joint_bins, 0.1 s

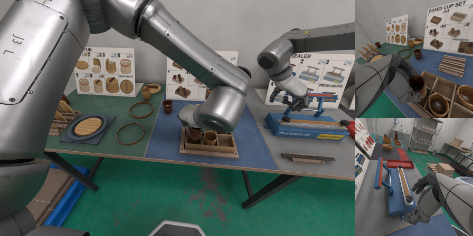R joints 111 62 -117 83 -88 101 -17, 626 -400 163, 25 -19 -95, -58 -81 1, 68, tips 12 9 134, 25 93 136, 7 93 135, -11 43 71. L joints 122 27 -98 114 -96 88 -11, 481 -25 135, 27 -20 -94, -60 -80 0, 48, tips 13 -16 134, 26 -81 135, 7 -80 135, -11 -47 60. Torso joints 593. Base. Head 6 43. Camera 137 7 496, 72 8 -69, 11 -99 0

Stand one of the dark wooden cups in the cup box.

128 128 128 128 128 128 128 165 128 128 128 128 128 128 128 128 128 128 128 128 124 124 125 128 124 127 132 83 128 128 128 128 128 128 128 128 128 128 128 128 128 128 128 128 128 128
